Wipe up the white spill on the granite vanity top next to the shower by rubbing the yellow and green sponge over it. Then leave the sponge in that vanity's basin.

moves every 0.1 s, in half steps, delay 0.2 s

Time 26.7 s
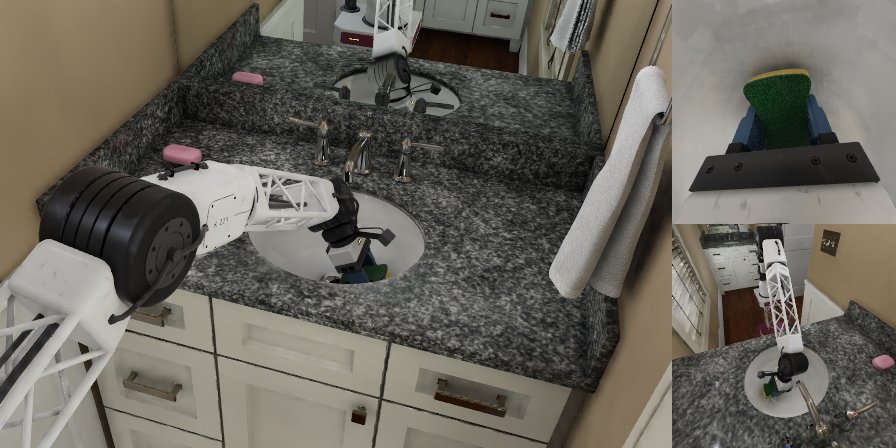C538 R527733505548587486472500404048e444612389

hold
hold
hold
R496494501
R492484503
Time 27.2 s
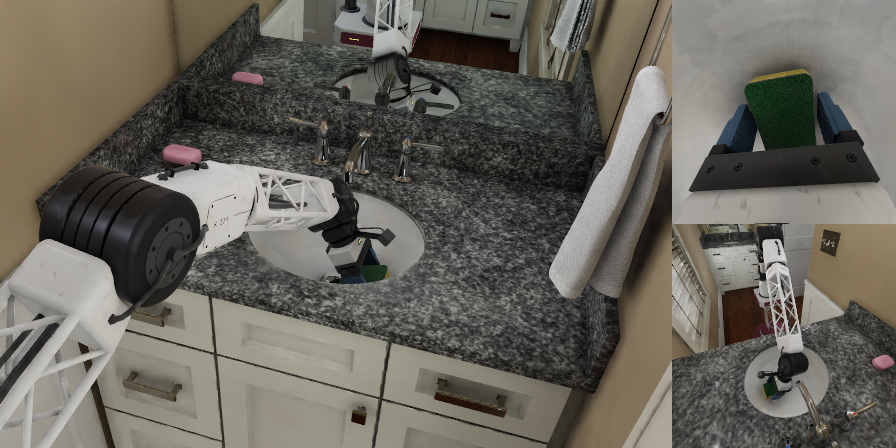C538 R527733505548587486472500404075e444612389

R483466506
R475448507502500502500
R473428508503500508511
R479414505503500519500
R482404501507500525517
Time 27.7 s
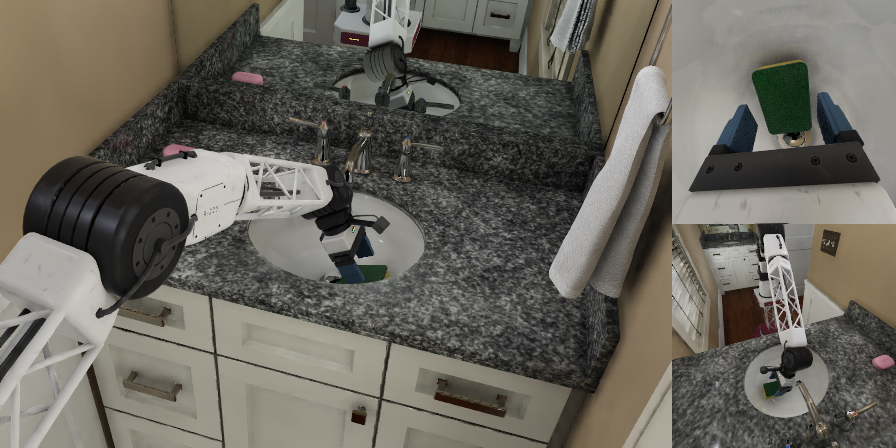C538 R522724506547587487472500404075e442608388

R482402498508500529500
R477402495510500532511
R469404490508500529500
R463404487508500527500
R462408485508500527500
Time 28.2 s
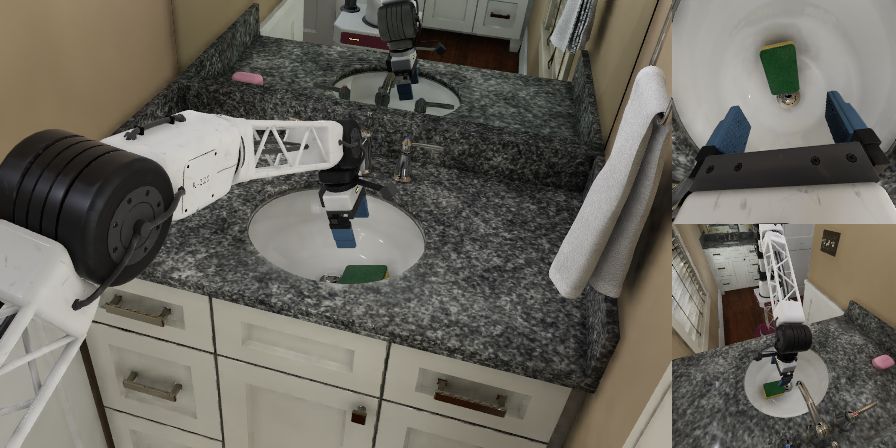C538 R516698506524597493472500404094e440595379

R466420485507500525500
R471434488503500519500
R479450491502500514500
R486468496503500510500
R494486497
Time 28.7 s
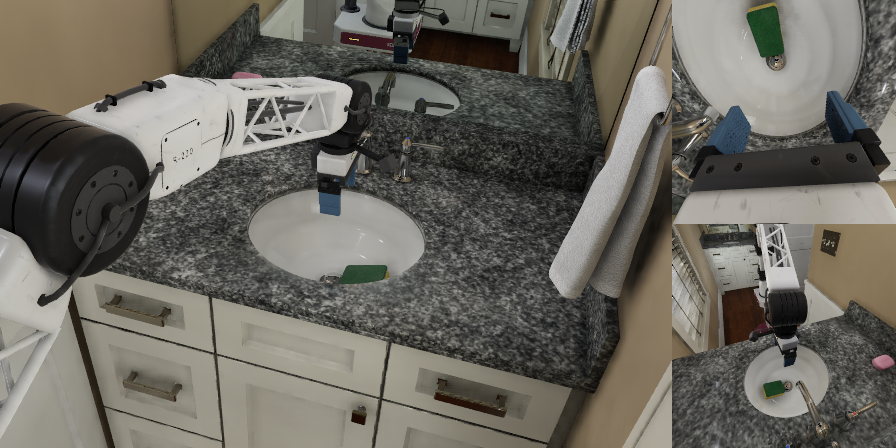C538 R507676503504600499472500404094e438583370

R496494499
hold
R500500500
hold
hold
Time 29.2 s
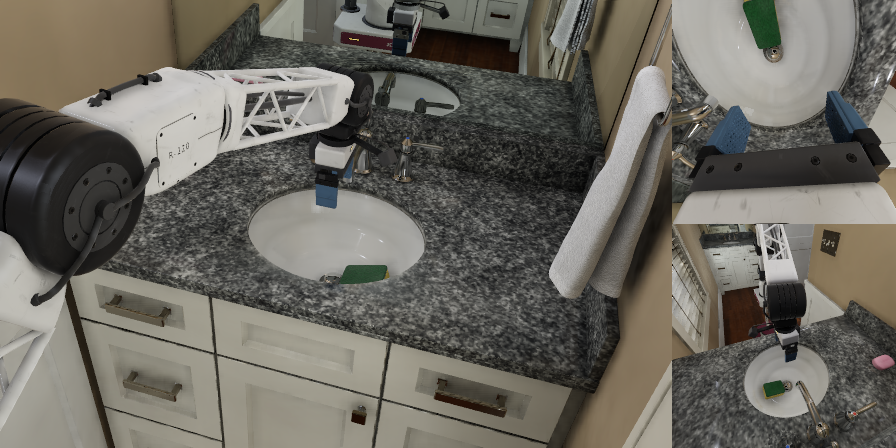C538 R506673502500600500472500404094e437581368

hold
hold
hold
hold
hold
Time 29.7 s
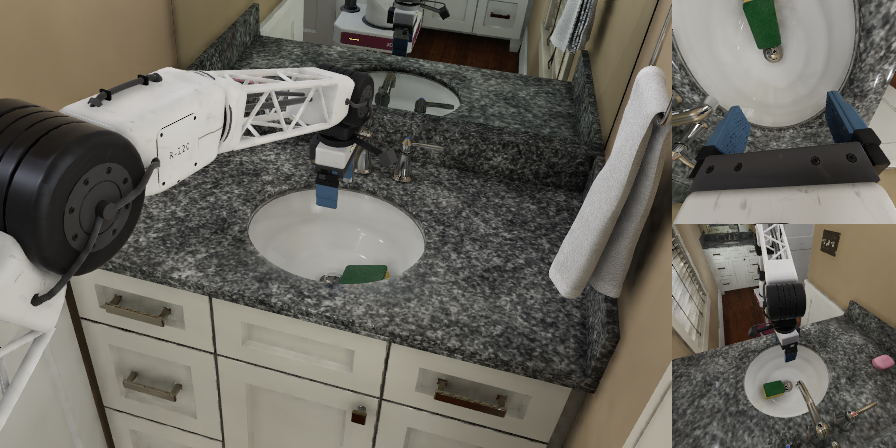C538 R506673502500600500472500404094e438581368

hold
hold
hold
hold
hold
